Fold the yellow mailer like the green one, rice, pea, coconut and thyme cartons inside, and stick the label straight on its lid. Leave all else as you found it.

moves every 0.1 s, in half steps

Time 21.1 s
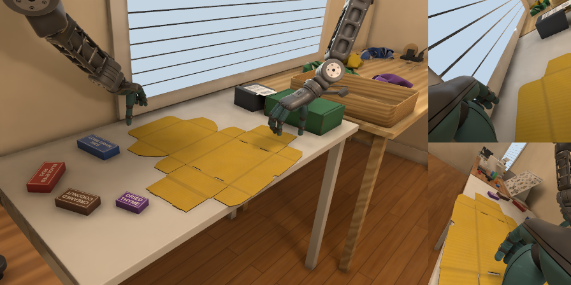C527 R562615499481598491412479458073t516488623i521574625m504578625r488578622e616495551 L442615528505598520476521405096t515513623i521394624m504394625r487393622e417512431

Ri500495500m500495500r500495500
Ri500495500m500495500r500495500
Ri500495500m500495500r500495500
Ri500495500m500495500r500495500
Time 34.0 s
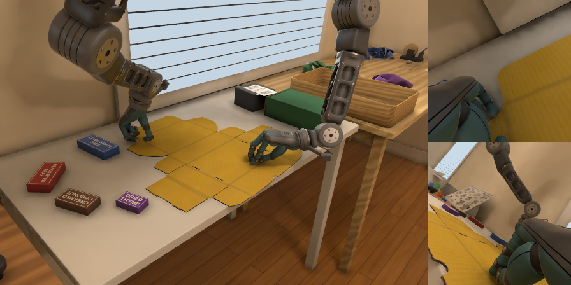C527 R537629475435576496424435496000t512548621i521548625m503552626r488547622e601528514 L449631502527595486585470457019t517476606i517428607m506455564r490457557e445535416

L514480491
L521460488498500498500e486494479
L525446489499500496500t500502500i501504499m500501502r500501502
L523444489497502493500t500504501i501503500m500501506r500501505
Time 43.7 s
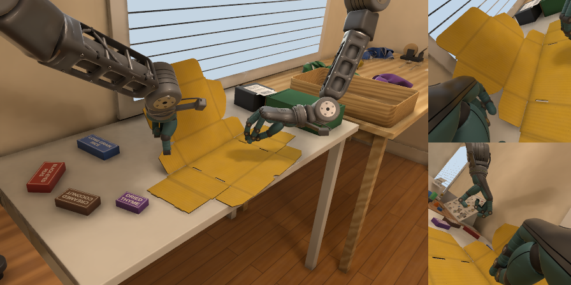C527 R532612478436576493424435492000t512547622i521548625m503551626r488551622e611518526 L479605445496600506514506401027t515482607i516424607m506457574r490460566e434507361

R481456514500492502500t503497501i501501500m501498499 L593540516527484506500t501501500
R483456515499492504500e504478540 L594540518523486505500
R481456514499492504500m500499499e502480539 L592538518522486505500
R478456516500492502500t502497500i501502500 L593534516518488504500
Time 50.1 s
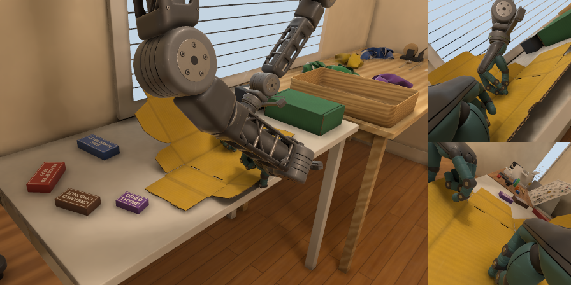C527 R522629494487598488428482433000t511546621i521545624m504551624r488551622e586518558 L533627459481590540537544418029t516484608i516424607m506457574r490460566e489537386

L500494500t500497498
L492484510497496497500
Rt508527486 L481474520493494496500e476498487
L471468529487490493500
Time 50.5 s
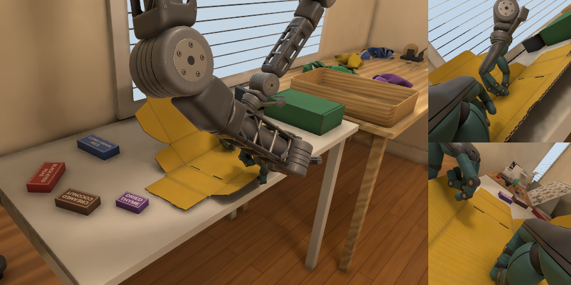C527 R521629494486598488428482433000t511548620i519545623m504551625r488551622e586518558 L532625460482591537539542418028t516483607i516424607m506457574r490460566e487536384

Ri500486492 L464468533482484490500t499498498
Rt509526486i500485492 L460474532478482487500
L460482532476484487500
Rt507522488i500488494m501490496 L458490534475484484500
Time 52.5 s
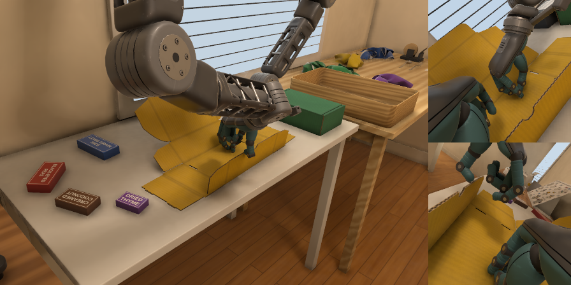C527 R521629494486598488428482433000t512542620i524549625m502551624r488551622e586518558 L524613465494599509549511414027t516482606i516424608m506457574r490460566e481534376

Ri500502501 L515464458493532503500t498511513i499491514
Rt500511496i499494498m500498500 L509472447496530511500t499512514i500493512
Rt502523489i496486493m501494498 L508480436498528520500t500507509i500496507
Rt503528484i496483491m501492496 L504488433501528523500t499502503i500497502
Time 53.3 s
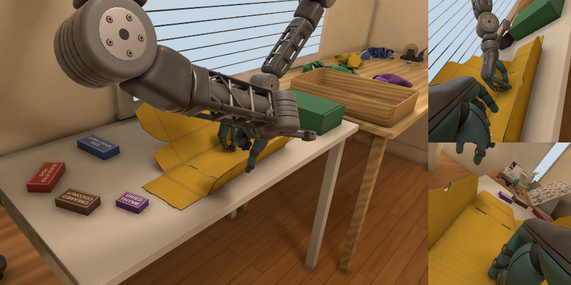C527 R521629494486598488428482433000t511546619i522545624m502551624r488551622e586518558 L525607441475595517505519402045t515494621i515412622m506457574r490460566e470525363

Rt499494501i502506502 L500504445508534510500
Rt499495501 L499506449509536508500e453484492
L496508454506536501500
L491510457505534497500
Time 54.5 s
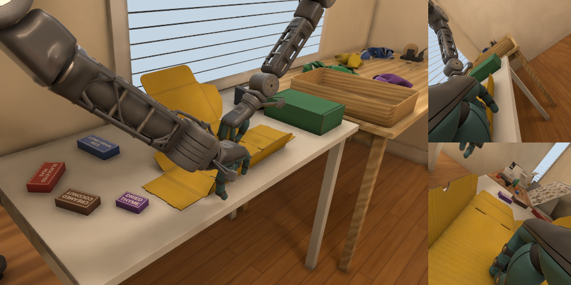C527 R521629494486598488428481433000t511542620i521549625m503550625r488551622e586518557 L517611419514595527444530423045t515494621i515412622m506457574r490460566e436510362

L481500486493516486500
Rt499500500
hold
hold
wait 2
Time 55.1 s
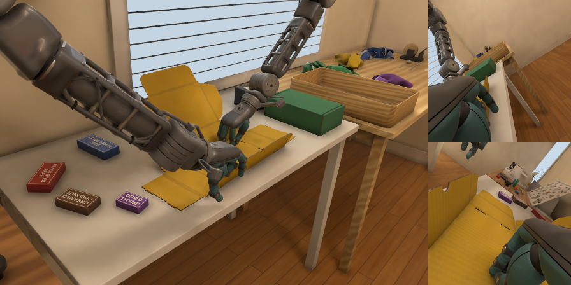C527 R521629494486598488428481433000t511542621i521549625m503550625r488551622e586518558 L515611418519595524442531425045t515494621i515412622m506457574r490460566e431508365

hold
L502500498
hold
L502500500
L502500500
hold
Li500499501
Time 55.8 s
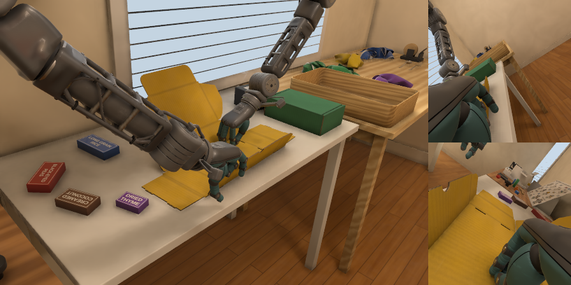C527 R521629494486598488428481433000t511542621i521549625m503550625r488551622e586518558 L516611418519595524442531425045t515494621i515412622m506457574r490460566e432508365

Lt500505502i501495503m499499512r500501504
Lt500510503i503489503m498488532r499499524
Lt500515502i505489502m498458546r498473550
Lt502513500i505491500m499446537r497445549
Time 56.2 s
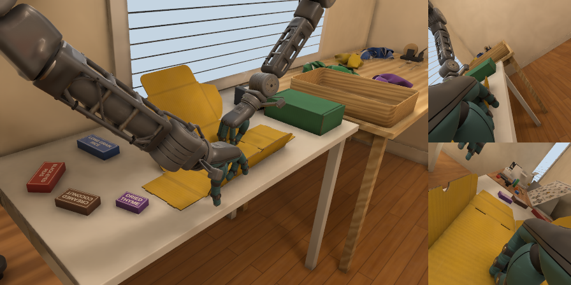C527 R521629494486598488428481433000t511542621i521549625m503550625r488551622e586518558 L516611418519595524442531425077t515508624i519399625m504432618r489448608e432508365

Lt500507499i503494499m500456516r498437527
Li501496499m500474502r500466506
Lm500488499r500483498
Lr500493498
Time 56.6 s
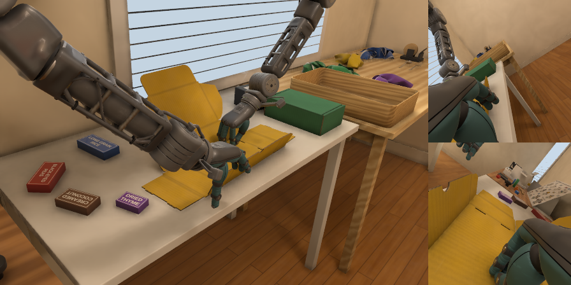C527 R521629494486598488428481433000t511542621i521549625m503550625r488551622e586518558 L516611418519595524442531425096t515512623i521394624m504395625r488397623e432508365

L496518501500502500500t500489501i500515501m500512500r500507498
L487552503500504500500m500512500r500510499
L472560514498504502500t500488500i500508500m500512500r500511500
L458536524493504505500t500495500i500502500
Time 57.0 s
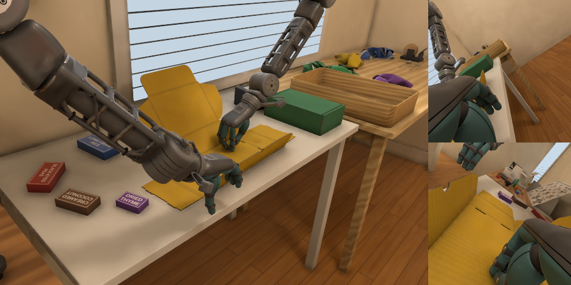C527 R521629494486598488428481433000t511542621i521549625m503551625r488551622e586518558 L512620420519595523440530426076t515499624i521408625m504408625r488407622e431513370

Ri500499499 L445510535490502508500t500497500i500503500m500501500
L441498547488502510500i500502500m500501500
L452498551488500510500
Ri500499500 L473500539490500508500e527498469
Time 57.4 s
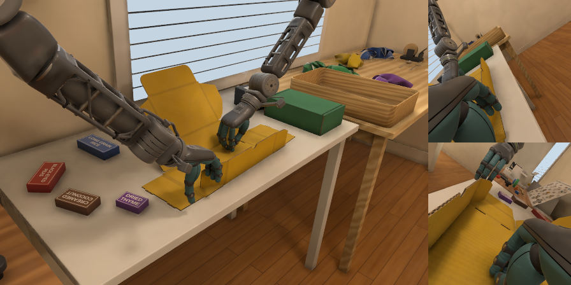C527 R521629494486598488428481433000t511542621i521548625m503550625r488551622e586518557 L500620429512598515437519424073t515498624i521410625m504409625r488409622e429510369

L492500529
L496500530498500502500e495508513
L492504527495500505500e468508542
L489506522492500507500r499499499
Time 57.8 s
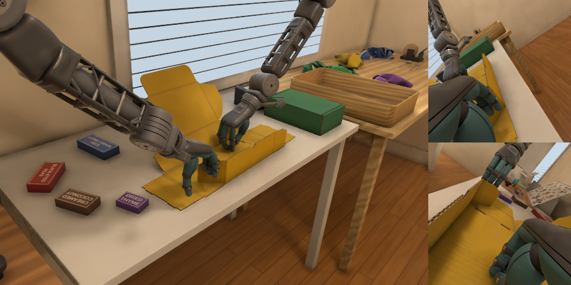C527 R521629494486598488428481433000t510542621i521548625m503550625r488551622e586518558 L498620434509599511437514424073t515498624i521410625m504409625r488409622e429511370

L488508518492500507500
L492512539490500506500
L501520564490500508500
Rt500504499i500498499m500500501 L516518579492500509500r500498500
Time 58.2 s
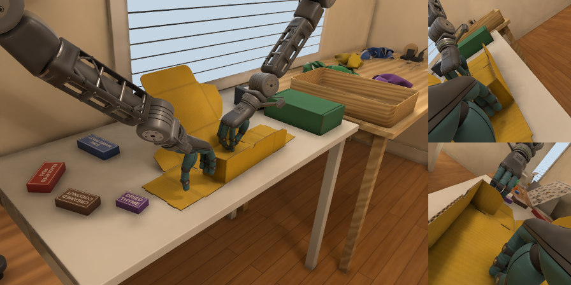C527 R521629494486598488428481433000t510541621i521548625m503550625r488551622e586518558 L497623444504600506436507423073t515497624i521410625m504410625r487409621e422514387

Rt503517494i499490496m501496499 L536510571493500505500r500499500
Rt505528487i498484492m501492496 L556506553495500503500
Rt506529485i497483490m501491495 L570506538
Rt506527486i498485492 L551476521
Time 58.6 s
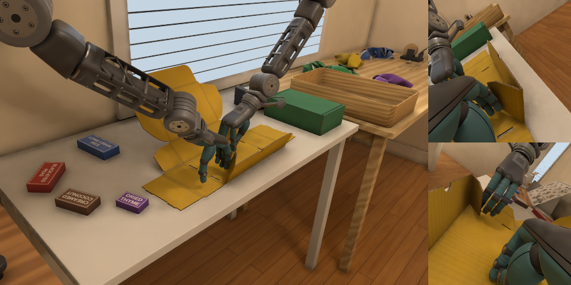C527 R521629494486598488428482433000t511549619i520542622m501552624r488551622e586518557 L509624455502600503436504423072t515497624i521411625m504410625r487408621e424522404

Ri499488493 L508440512i500498500e480482500
Rt506522488i499490494m503489496 L478418506e462460475
Rt505515493i500494497m503492498 L475418503i501498500e462456469
Rt503507497i501498500m502494500 L453442492505500495500
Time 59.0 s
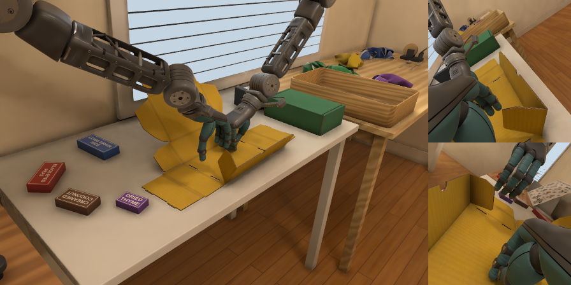C527 R521629494486598488428482433000t512550620i522542622m502552624r488551622e586518558 L505608456502600503436504423073t515497624i521409625m504409625r487408621e418516401

Rt501499500i501503502m502497501 L421476477510500490500i501500500
Rt500493502i500506503m501498501 L401498464515500487500i500501500
L400506468515500487500
L405514477513500488500
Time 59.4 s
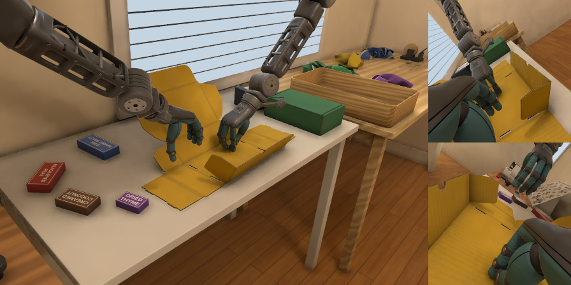C527 R521629494486598488428482433000t512546620i522545624m503551624r488551622e586518558 L485607450511599513437517424073t515497624i521409625m504409625r487408621e415504382

Rm500500501 L407520494512500490500
L411530513510500492500
Rt501496500i501504501 L416540531508500493500
Rm500500502 L417544545507500495500
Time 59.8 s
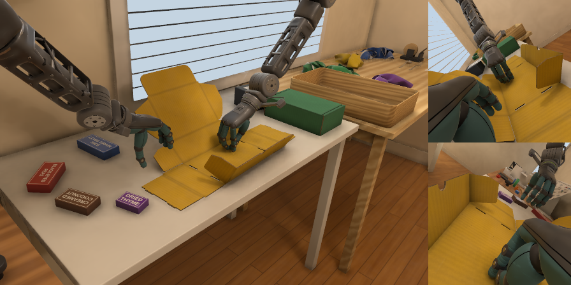C527 R521629494486598488428482433000t511546620i522545624m503551624r488551622e586518558 L467614454516597520438526426073t515497624i521409625m504409625r487408621e419503375

Ri502504502m500500502 L418544546507500495500
L428546548505498495500
Rt500497501i502505502m499501502 L444546551505498497500
Rt500497501 L479534540
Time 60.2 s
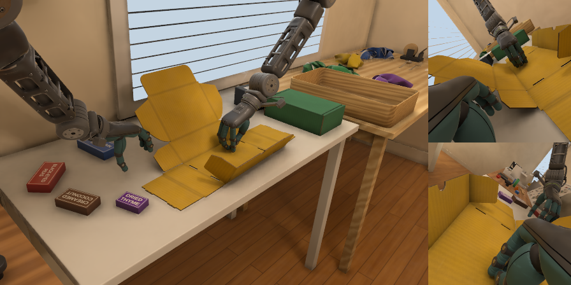C527 R521629494486598488428482433000t512544620i523547625m502551625r488551622e586518557 L453623465519595524439531427073t515497624i521409625m504409625r487408621e420511384

L510518519498500502500
Rm500501502 L534494483493500505500
L546474457492500509500
L560472441490500508500
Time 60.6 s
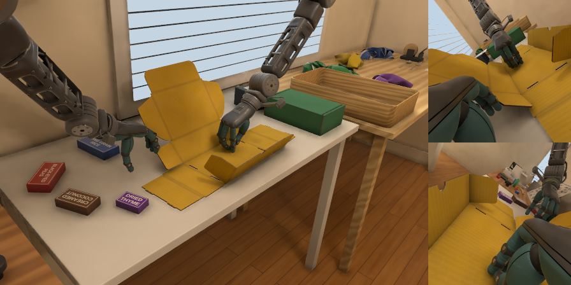C527 R521629494486598488428481433000t512543620i524549625m503550624r488551622e586518558 L460621460515597519438525425073t515497624i521410625m504409625r487408621e419510383

L573484446488500508500
Rt499499501 L582498461489500514500
Ri499500500 L588508472489500520500
Rt499500501m500501502 L591518487495500523500
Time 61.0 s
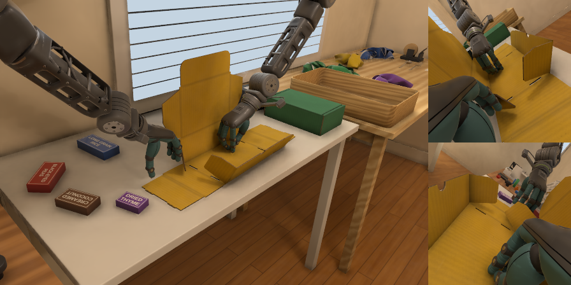C527 R521629494486598488428481433000t512543621i523549625m503550624r488551622e586518558 L476621453504599512437512424073t515497624i521410625m504409625r487408621e419508382

L587522505500500527500
L580520526503500525500e527552545
Rt501509497i499494498m500498500 L567512551506500522500e524550558
Rt503521490i497486493m501494497 L544510571505502513500e518542567
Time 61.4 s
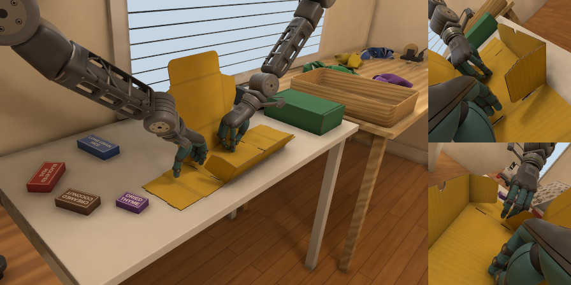C527 R521629494486598488428482433000t512545621i523548625m503550624r488551622e586518558 L491624460488598515436504423073t515497624i521410625m504410625r487409621e424518390

Rt505529485i497482491m501491496 L526506577503502507500e511530572
Ri499483491m502491496 L514478550r501500501e492504545
Rm503490496 L510440508e476480507
Rt508525486 L507420479r500499501e467466483
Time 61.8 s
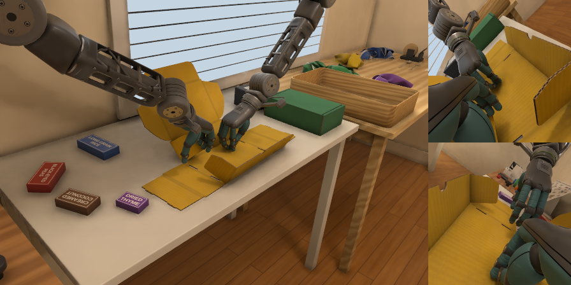C527 R521629494486598488428482433000t510548620i519545624m502551624r488551622e586518558 L494617467486598516435503424073t515497624i521410625m504409625r488409622e423520399

Rt508525486 L507418477r500499500e470464479
L507442485e481476486
Rt507520490i501488494m502491497 Le493490492
Rt505512494i502493497m502494498
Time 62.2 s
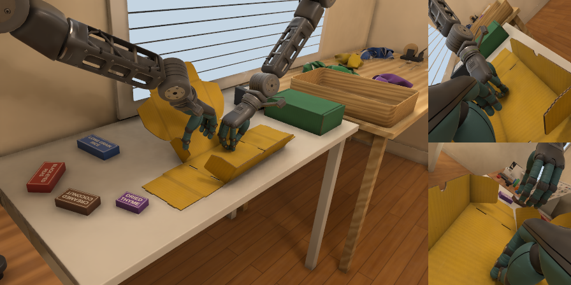C527 R521629494486598488428482433000t510548620i519546624m502552624r488551622e586518558 L495607465486598516435503424073t515497624i521410625m504409625r488408622e419515396

Rt504504498i503498500m502496500
Rt503496501i503503501m501499501
Rt501495501i500504501 L502500498
Rt501496501m500500501
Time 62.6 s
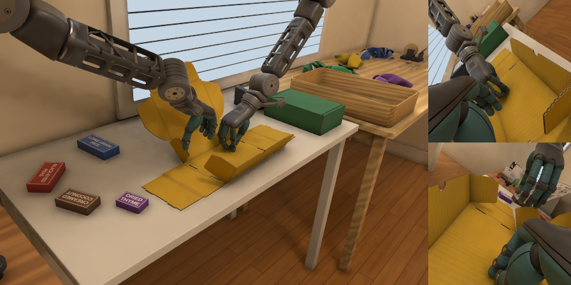C527 R521629494486598488428482433000t512545621i522546624m503551624r488551622e586518558 L495607465486598516435503424073t515497624i521410625m504409625r488408622e419515396

hold
L500500498
Rt501498501i501504502
Rt501497501 L502500498
Ri502504501m500501502
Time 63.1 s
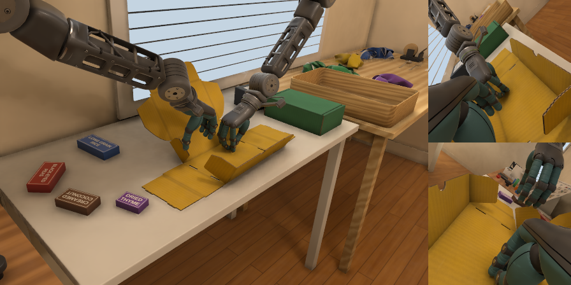C527 R521629494486598488428482433000t512545621i523547625m503551624r488551622e586518558 L495607465486598516435503424073t515497624i521410625m504409625r488408622e419515396

R508498502 L495502485500498498500
R508464502i501503501 L478504450499498496500
R503432497498504502500t500498500m500499500 L464506421497500493500e491458428
R495422493494510511500t501509496i499494498m500496498 L456508411498500491500e493450419
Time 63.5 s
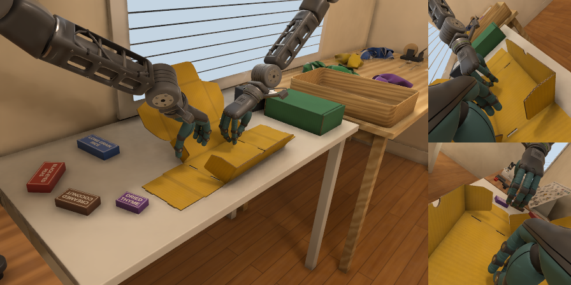C527 R522620494485598488427481435000t513543621i524550626m503552626r488551622e590514559 L490608453489598515436505424073t515497624i521410625m504409625r488408622e418510387

R497430493490516518500t503522490i497486494m501492496 L456510409498500489500e504448415
R500438492487520522500t505529484i497482491m501490494 L461510408498500489500e513448413
R498448491489520522500t503519491i496492496m502492496 L461508418500500492500
R497464495492516517500t502504499i499498499m502497499 L470506438499500496500
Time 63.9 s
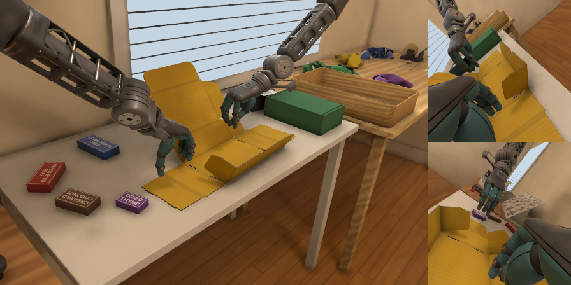C527 R521607492469594483423465447000t513556616i523543623m502549624r488551622e603509554 L482610435496599514436508424073t515497624i521410625m504409625r488408622e420500369

R499474496493512513500t501495503i501501500m502499500 L481504455498502498500
R498480500496508511500t499487506i500506502m501501501 L484504470499500496500
R499480496496508509500t498487506i500506501 L484504470499500496500
R501480494494508509500i500504501m500501500 L485504466
